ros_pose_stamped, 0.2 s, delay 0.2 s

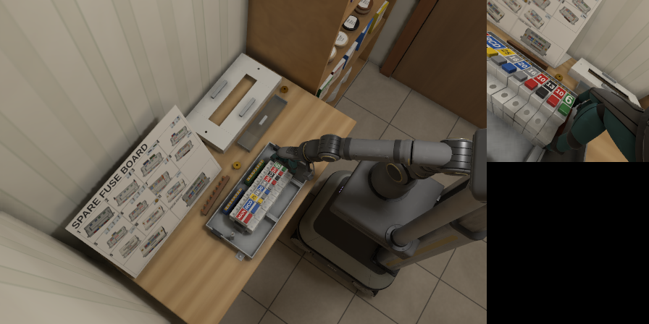R 371 229 37, -4 23 -97, 100 0 -4, 42, tips 12 2 105, 12 77 106, 6 36 60. Base. Camera 218 705 1290, 19 -31 -93, -81 -58 3
pose: {position: {x: 0.3709, y: 0.2287, z: 0.0370}, orientation: {x: -0.703, y: -0.701, z: -0.068, w: 0.099}}
gripper: {position: 0.0418}
thumb: {thumb_x: 0.0124, thumb_y: 0.0020, thumb_z: 0.1048}
index: {index_x: 0.0123, index_y: 0.0766, index_z: 0.1057}
middle: {middle_x: 0.0056, middle_y: 0.0361, middle_z: 0.0601}
base: {forward: 0.0000, left: 0.0000, turn_left: 0.000}

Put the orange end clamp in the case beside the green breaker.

pose: {position: {x: 0.3706, y: 0.2290, z: 0.1039}, orientation: {x: -0.703, y: -0.701, z: -0.068, w: 0.099}}
gripper: {position: 0.0422}
thumb: {thumb_x: 0.0130, thumb_y: 0.0021, thumb_z: 0.1048}
index: {index_x: 0.0124, index_y: 0.0769, index_z: 0.1056}
middle: {middle_x: 0.0056, middle_y: 0.0365, middle_z: 0.0619}
